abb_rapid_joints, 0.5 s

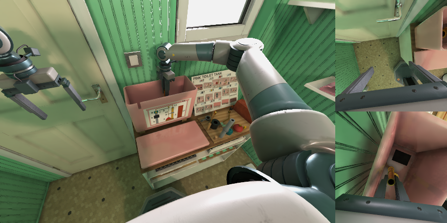R joints 96 33 -102 84 -84 82 -53, 693 -216 993, 0 0 -100, -98 -22 0, 24. L joints 105 49 -89 110 -76 98 -118, 554 264 1134, 0 0 -100, 0 -100 0, 128. Torso joints 746. Base. Head -20 48. Camera 131 -26 1469, 63 -23 -75, -34 -94 0
T_ROB_R: MoveAbsJ [96.2,33.4,-101.6,83.6,-84.3,82.4,-53.5], vmax, fine, tool0;
T_ROB_R: g_MoveTo 24.2;
T_ROB_L: MoveAbsJ [105.2,49.1,-89.3,110.2,-76.4,97.9,-117.8], vmax, fine, tool0;
T_ROB_L: g_MoveTo 128.0;
Set_torso [745.8];
Set_base [0.0,0.0,0.0];
Set_head [-19.9,48.0];

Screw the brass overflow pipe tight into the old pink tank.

T_ROB_R: MoveAbsJ [97.1,33.4,-103.0,83.5,-83.3,81.8,-0.9], vmax, fine, tool0;
T_ROB_R: g_MoveTo 0.3;
T_ROB_L: MoveAbsJ [105.3,49.1,-89.2,110.2,-76.4,97.9,-117.7], vmax, fine, tool0;
Set_base [0.0,-0.1,0.0];
